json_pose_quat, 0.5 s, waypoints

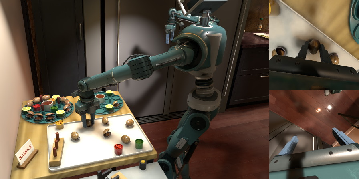R 324 -451 258, 0 0 -100, 0 100 0, 110. L 425 500 21, -1 0 -100, -39 -92 0, 35. Base. Camera -159 1307 671, 36 -83 -42, -91 -41 4
{"right": {"position": [0.324, -0.451, 0.258], "rotation": [0.000, 0.000, 1.000, 0.000], "gripper": 0.110}, "left": {"position": [0.425, 0.500, 0.021], "rotation": [0.001, -0.980, 0.198, 0.005], "gripper": 0.035}, "base": [0.000, 0.000, 0.000]}

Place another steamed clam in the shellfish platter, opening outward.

{"left": {"position": [0.426, 0.480, 0.066], "rotation": [0.001, -0.979, 0.202, 0.005], "gripper": 0.031}}
